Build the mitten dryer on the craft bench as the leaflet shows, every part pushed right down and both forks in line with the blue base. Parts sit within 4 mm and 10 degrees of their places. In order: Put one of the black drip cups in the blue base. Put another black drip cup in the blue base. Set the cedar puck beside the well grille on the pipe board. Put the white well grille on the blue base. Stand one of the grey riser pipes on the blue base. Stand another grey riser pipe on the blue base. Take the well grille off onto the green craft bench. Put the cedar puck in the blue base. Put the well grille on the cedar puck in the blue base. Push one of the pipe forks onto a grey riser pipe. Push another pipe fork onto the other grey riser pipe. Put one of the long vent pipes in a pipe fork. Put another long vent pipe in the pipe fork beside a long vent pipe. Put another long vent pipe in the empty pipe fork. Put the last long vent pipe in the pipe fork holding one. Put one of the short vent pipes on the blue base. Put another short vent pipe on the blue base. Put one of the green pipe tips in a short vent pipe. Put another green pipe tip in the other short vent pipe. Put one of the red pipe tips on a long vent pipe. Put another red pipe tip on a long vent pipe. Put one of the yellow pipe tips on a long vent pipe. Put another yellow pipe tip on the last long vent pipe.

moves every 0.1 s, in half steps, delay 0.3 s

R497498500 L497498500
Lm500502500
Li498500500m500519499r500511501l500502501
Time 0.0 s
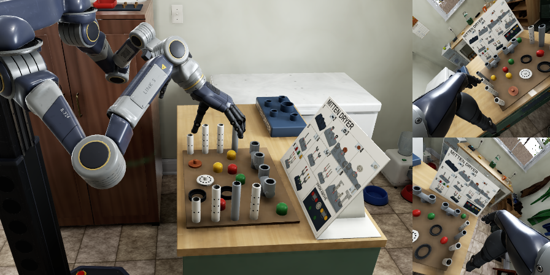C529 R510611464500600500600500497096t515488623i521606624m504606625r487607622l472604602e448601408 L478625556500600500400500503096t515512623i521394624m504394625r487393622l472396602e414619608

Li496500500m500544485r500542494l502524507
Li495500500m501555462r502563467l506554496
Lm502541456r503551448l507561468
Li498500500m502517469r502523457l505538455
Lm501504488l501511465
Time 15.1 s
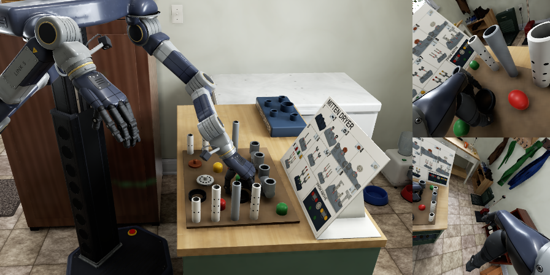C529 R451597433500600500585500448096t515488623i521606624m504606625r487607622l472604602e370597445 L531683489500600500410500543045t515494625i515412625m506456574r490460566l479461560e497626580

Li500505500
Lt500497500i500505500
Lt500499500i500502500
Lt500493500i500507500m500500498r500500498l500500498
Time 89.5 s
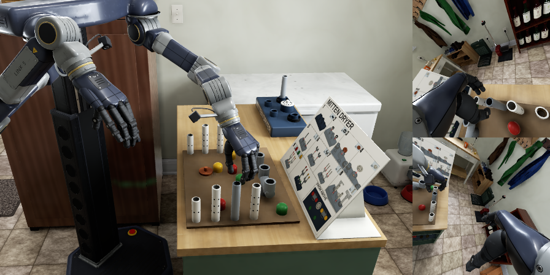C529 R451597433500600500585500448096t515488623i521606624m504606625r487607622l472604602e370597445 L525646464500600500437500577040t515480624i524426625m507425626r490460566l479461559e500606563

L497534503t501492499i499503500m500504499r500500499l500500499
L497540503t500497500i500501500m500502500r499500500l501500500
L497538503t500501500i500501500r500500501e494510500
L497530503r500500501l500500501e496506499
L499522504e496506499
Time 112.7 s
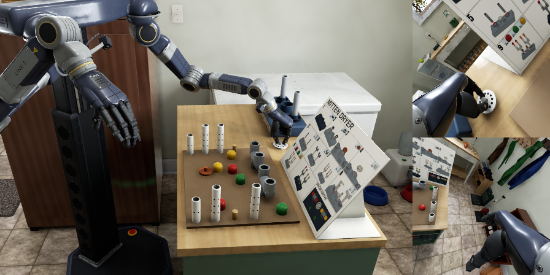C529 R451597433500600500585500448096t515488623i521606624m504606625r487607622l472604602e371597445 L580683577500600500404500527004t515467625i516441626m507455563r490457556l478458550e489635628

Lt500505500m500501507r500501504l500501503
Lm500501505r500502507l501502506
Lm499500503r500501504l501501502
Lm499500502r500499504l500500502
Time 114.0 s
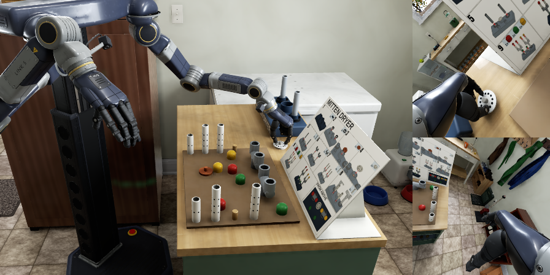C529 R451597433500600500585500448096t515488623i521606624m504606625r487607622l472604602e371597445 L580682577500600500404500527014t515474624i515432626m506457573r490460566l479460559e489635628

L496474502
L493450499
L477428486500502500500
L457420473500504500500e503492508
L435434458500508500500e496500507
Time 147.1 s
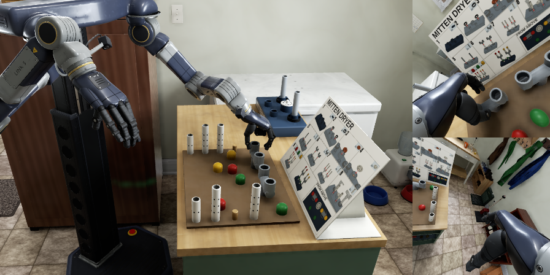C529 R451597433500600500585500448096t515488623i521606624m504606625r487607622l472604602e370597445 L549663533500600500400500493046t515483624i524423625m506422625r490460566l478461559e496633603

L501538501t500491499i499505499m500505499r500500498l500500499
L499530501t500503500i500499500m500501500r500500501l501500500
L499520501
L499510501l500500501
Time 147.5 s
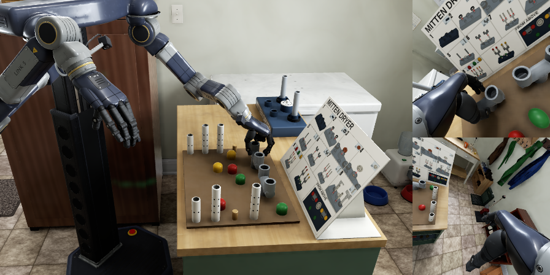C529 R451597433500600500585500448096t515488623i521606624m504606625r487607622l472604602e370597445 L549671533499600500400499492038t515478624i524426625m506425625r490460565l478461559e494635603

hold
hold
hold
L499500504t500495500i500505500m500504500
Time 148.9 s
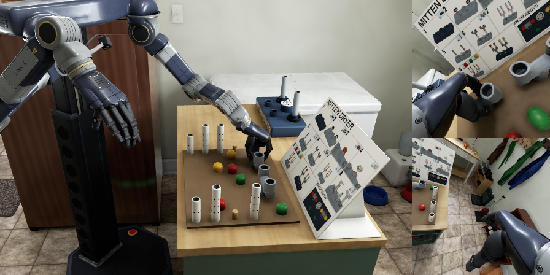C529 R451597433500600500585500448096t515488623i521606624m504606625r487607622l472604602e370597445 L549674533500600500400500492028t515477624i523433626m506434626r490460566l478461560e493636604

L499484501i498513496m499512495r500500497
L499472501i498514496r500500497l501500497
L499478504r500500497
L499490504r500500497l500500498
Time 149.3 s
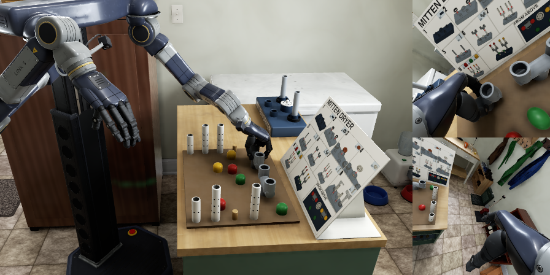C529 R451597433500600500585500448096t515488623i521606624m504606625r487607622l472604602e370597445 L549673533500600500400500492025t515473624i523434625m506433625r490460563l479461557e493636603

Lm500511496r500500497l500500498
hold
Lr500499498l500499498
hold
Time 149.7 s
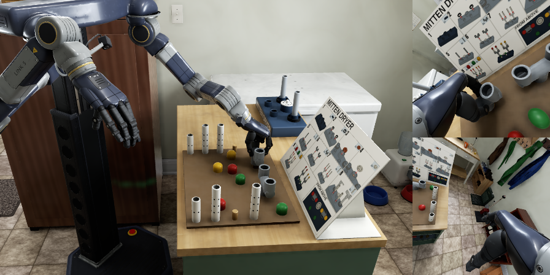C529 R451597433500600500585500448096t515488623i521606624m504606625r487607622l472604602e370597445 L549670533500600500400500492025t515473624i523434625m506434625r490460559l479461554e494635603

L499494501
L499474501r499499499l500499499
L499450504
L503428514e526476502
L509416528r500499499l500499499e529472511
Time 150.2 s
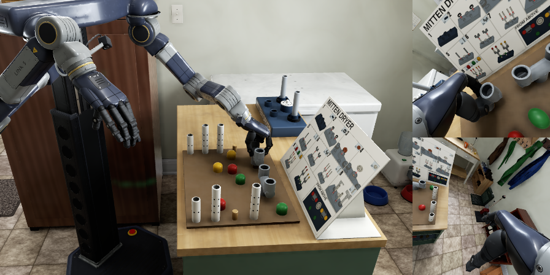C529 R451597433500600500585500448096t515488623i521606624m504606625r487607622l472604602e370597445 L549669533500600500400500492025t515473624i523434625m506434625r491459557l479460552e495635603

L518422553e520478525
L526434577e511486541
L530452593e503494552
L535466600e496498557
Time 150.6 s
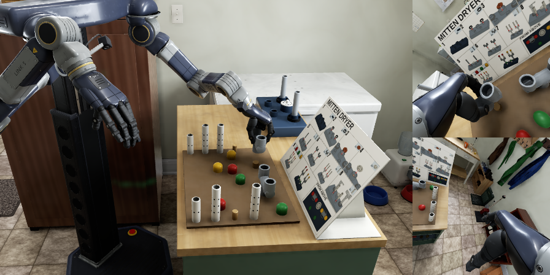C529 R451597433500600500585500448096t515488623i521606624m504606625r487607622l472604602e370597445 L550656535500600500400500492025t515473624i523434625m506434625r490459557l478459551e498631604

L535474603e490500557
L535478603e487498554
L535480603e487498551
L535480600e487496548
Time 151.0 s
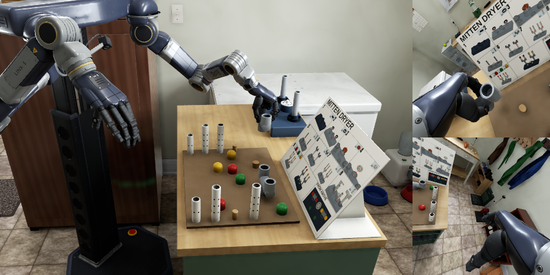C529 R451597433500600500585500448096t515488623i521606624m504606625r487607622l472604602e370597445 L558644557500600500400500492025t515473624i523434625m506434625r490458556l478458551e498630618

L535480600e487492546
L535482603e487490543
L535480603e490488540
L533480601501500499500e494484538
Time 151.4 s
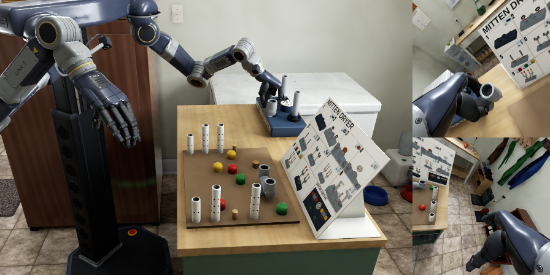C529 R451597433500600500585500448096t515488623i521606624m504606625r487607622l472604602e371597445 L566640579500600499400500492025t515473624i523434625m506434625r490458556l478458551e495629629

L533480601e495482537
L535480603e498480534
L535480603e501476531
L533478601e502472530
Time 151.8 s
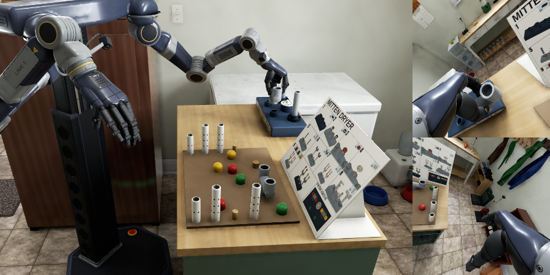C529 R451597433500600500585500448096t515488623i521606624m504606625r487607622l472604602e371597445 L574636601500600500400500492025t515473624i523434625m506434625r490458556l478458551e493626638

L533478601e505468527
L533480601e508466524
L533480601e510464521
L533480601e513458521
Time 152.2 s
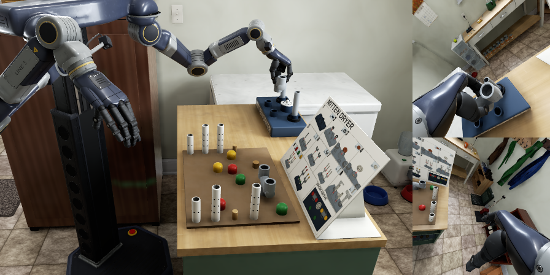C529 R451597433500600500585500448096t515488623i521606624m504606625r487607622l472604602e371597445 L583632623500600500400500492025t515473624i523434625m506434625r490458556l478458551e493620645

L532480597
L530480593
L524482576
L518486556
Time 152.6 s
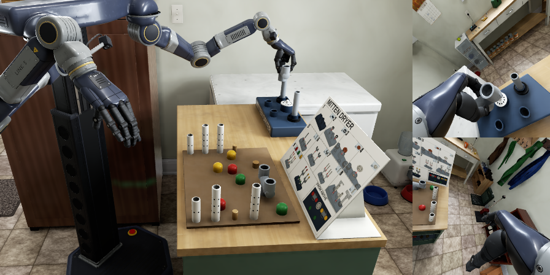C529 R451597433500600500585500448096t515488623i521606624m504606625r487607622l472604602e371597445 L590628643500600500400500492025t515473624i523434625m506434625r490458556l478458551e495613649

L512490537
L506492522
L503494514t504475492r500499500
L500496508
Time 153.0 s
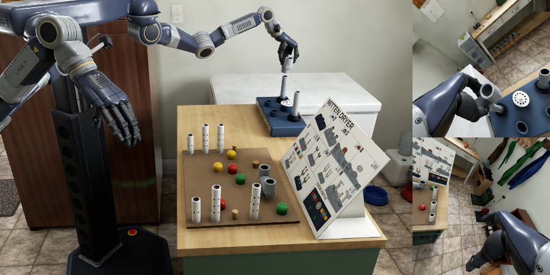C529 R451597434500600500585500448096t515488623i521606624m504606625r487607622l472604602e371597445 L596625661500600500400500492025t515473624i523434625m506434625r490458556l478458551e500602650

hold
hold
hold
hold
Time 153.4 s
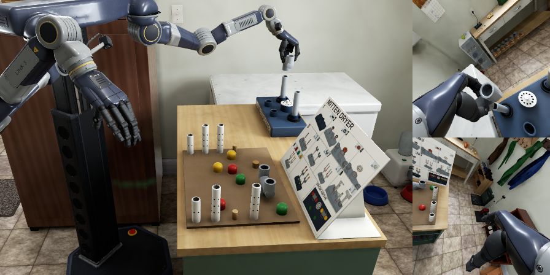C529 R451597433500600500585500448096t515488623i521606624m504606625r487607622l472604602e371597445 L598624664500600500400500492025t516473624i523434625m506434625r490457556l478458551e500601650

hold
L496498499
hold
L496496499
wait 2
L496510499500502500500
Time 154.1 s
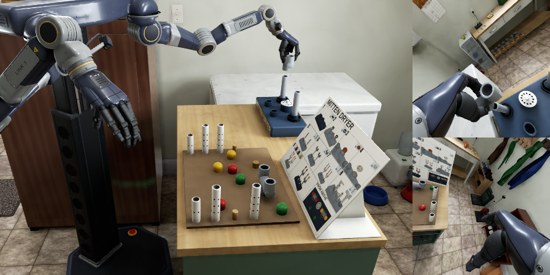C529 R451597433500600500585500448096t515488623i521606624m504606625r487607622l472604602e371597445 L597624663500600500400500492025t516473624i523434625m506434625r490457556l478458551e500601650

L496524496500504500500
L494530494500504500500
L496526496t502475492
L496524499500502500500
L496522499
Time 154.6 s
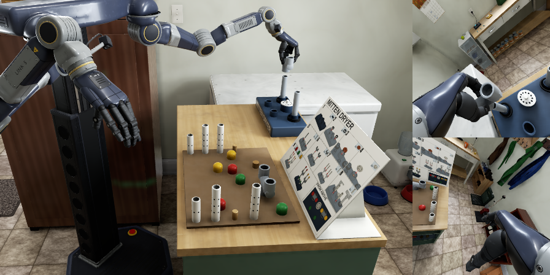C529 R451597433500600500585500448096t515488623i521606624m504606625r487607622l472604602e371597445 L597627663500600500400500493025t516473624i523434625m506434625r490457556l478458551e500603650

L496520499
L497518500
L497518500
L497516500
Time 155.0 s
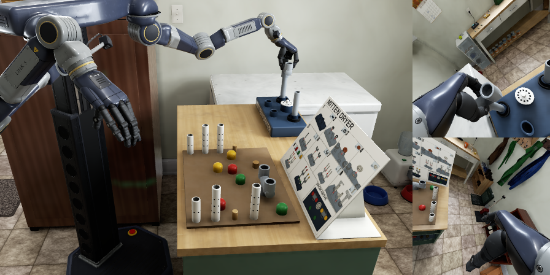C529 R451597433500600500585500448096t515488623i521606624m504606625r487607622l472604602e371597445 L597634662500600500400500495025t515473624i523434625m506434625r490457556l478458551e498607650

L497510500
hold
hold
Lt501481494i499510497m500508497
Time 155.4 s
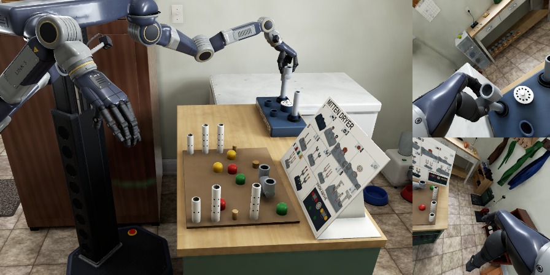C529 R451597433500600500585500448096t515488623i521606624m504606625r487607622l472604602e371597445 L597638663500600500400500495025t515473624i523434625m506434625r490457556l478458551e498608649

L497496500t500494498i500503499m500503499
Lt500501500i500499500m500499500
Lt500502500i500498500m500498500
Lt500503500i500497500m500497500
Lt500503500i500496500m500496500
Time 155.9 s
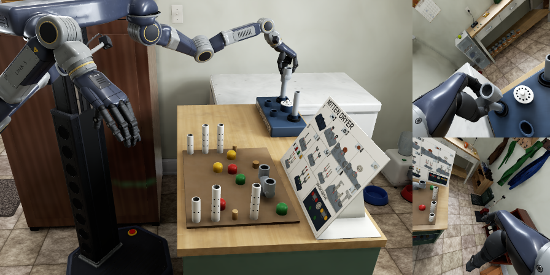C529 R451597433500600500585500448096t515488623i521606624m504606625r487607622l472604602e371597445 L597638663500600500400500495026t515475624i523434625m507433625r490457556l478458551e498608649

Lt500506500i500493500m500494500r500500503l500502504
Lm500495500r500501504l500501503
Lt500503500r500502507l501502506
L497496500t500502500i500498500m500497500l500500503
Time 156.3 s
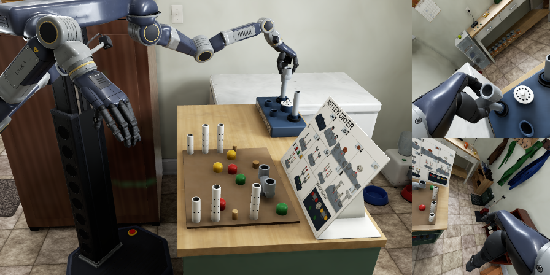C529 R451597433500600500585500448096t515488623i521606624m504606625r487607622l472604602e371597445 L597638663500600500400500495034t515478624i523430625m507429625r490457556l478458551e498608649

L497476500t500502500i500498500m500497500r500500503l500500503e502484507
L496450496r500500502l500500502
L491430478r500500502
L485426455
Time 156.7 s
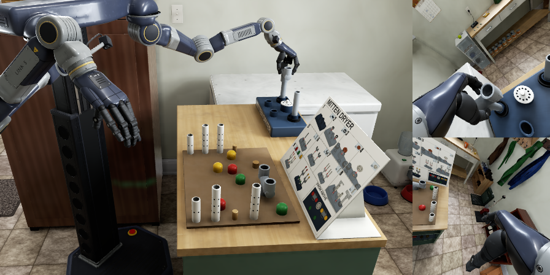C529 R451597433500600500585500448096t515488623i521606624m504606625r487607622l472604602e371597445 L597638663500600500400500495042t515482624i523425625m507425625r490459563l478460556e498608649

L480448428r500501501l501500501
L475478407r500501501
L472506399l500501501
L471520397l500501501e493538482
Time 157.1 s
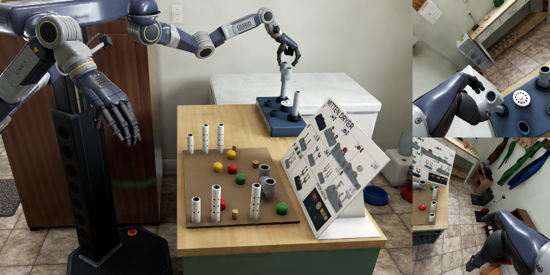C529 R451597434500600500585500448096t515488623i521606624m504606625r487607622l472604602e371597445 L595623656500600500400500495046t515484624i523423625m507423625r490459565l478460558e498605650

L471524400e494536480
L471524400e498532476
L472526399
L472526399499498501500
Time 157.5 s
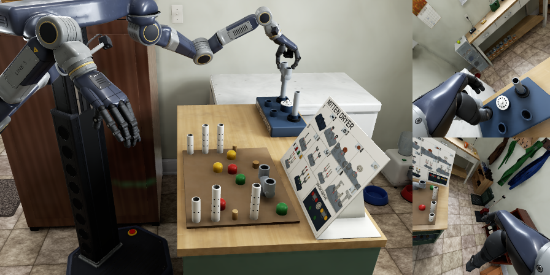C529 R451597433500600500585500448096t515488623i521606624m504606625r487607622l472604602e371597445 L589625634500600501400500495046t515484624i523423625m507423625r490460566l479461560e497614646

L471526400
L472526402
L472526402e508518466
L471526400e509514464
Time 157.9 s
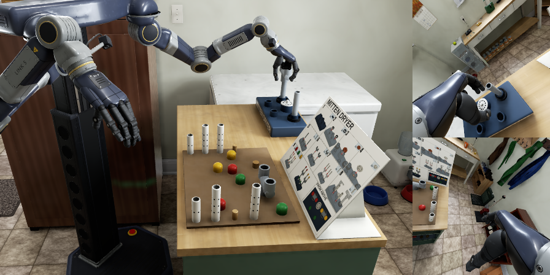C529 R451597433500600500585500448096t515488623i521606624m504606625r487607622l472604602e371597445 L583631611500600500400500494046t515484624i523423625m507423625r490460566l479461560e497621639

L472526402e510512457
L474526400e513510454
L472526399e513508452
L472524402e514506450
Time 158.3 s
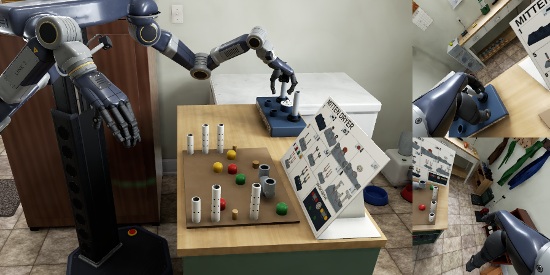C529 R451597433500600500585500448096t515488623i521606624m504606625r487607622l472604602e371597445 L578636592500600500400500494046t515484624i523423625m507423625r490460566l479461560e498624633

L472526402500498500500e514502447
L472526402e513500443
L472526402e511498442
L472526402e511496439
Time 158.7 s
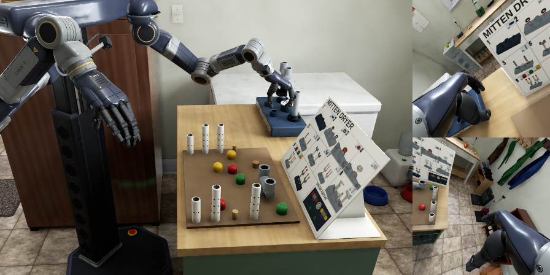C529 R451597433500600500585500448096t515488623i521606624m504606625r487607622l472604602e371597445 L572643567500600500400500494046t515484624i523423625m507423625r490460566l479461560e501626620

L472526402e511494436
L472526402e508490433
L474524403e506488428
L474524403e503484425
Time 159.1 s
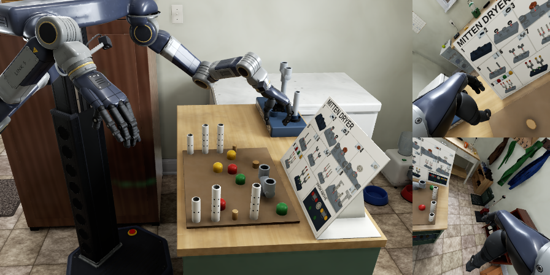C529 R451597433500600500585500448096t515488623i521606624m504606625r487607622l472604602e370597445 L566649545500600500400500493046t515484624i523423625m507423625r490460566l479461560e504625606

L472526402499498499500e500482422
L472524402e494478420
L474524406
L475522410
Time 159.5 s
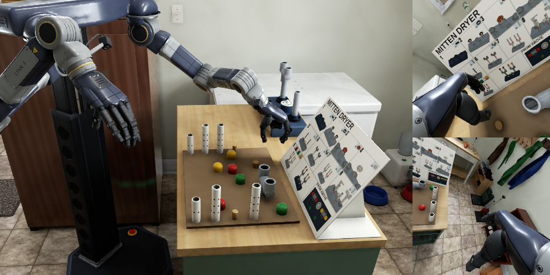C529 R451597433500600500585500448096t515488623i521606624m504606625r487607622l472604602e370597445 L560655523499600500400499493046t515484624i523423625m507423625r490460566l479461560e504622590

L479518427
L483512445
L489508465
L492506479
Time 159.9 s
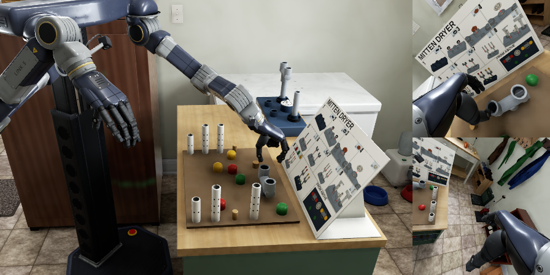C529 R451597433500600500585500448096t515488623i521606624m504606625r487607622l472604602e370597445 L555660504500600500400500492046t515484624i523423625m507423625r490460566l479461560e502618576

L495502487
L497500494
L499500499
hold
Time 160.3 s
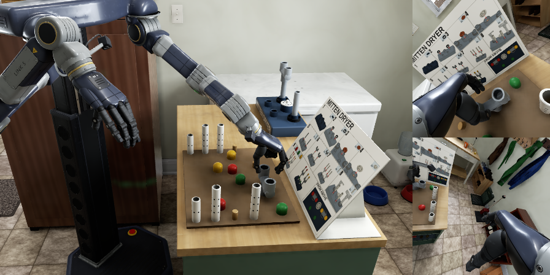C529 R451597433500600500585500448096t515488623i521606624m504606625r487607622l472604602e370597445 L552663494500600500400500492046t515484624i523423625m507423625r490460566l479461560e498614566

hold
hold
hold
hold
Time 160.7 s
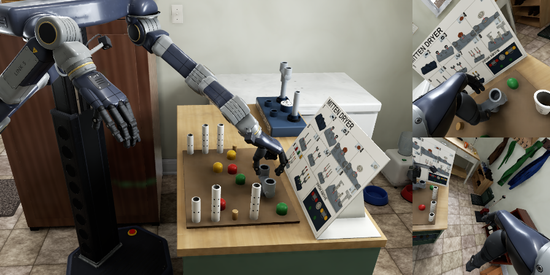C529 R451597433500600500585500448096t515488623i521606624m504606625r487607622l472604602e370597445 L552663493500600500400500492046t515484624i523423625m507423625r490460566l479461560e498613566

L499500507
L500500508
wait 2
L499500501t500499500i500501500m500501500
L499514501t500496500i500502500
L500530503t501488499i500506499m500505499r500499498l500500498
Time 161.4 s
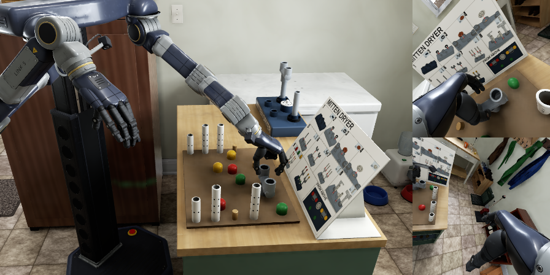C529 R451597433500600500585500448096t515488623i521606624m504606625r487607622l472604602e370597445 L552663493500600500400500492046t515484624i523423625m507423625r490460566l479461560e498614567

L500540503t500496500i500502500m500502500r500499500l501500500
L500538500t500502500i500499500r500500501
L499530501m500499501l500500501
L499520504t500504500
